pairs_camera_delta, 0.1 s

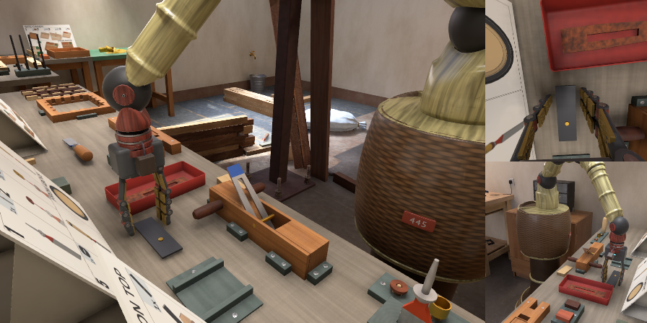R -205 126 679, -1 90 43, 77 -27 58, 62. Camera 1209, 2 -90 -43

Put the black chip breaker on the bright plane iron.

position x=+1 y=-1 z=+1 grip=-29
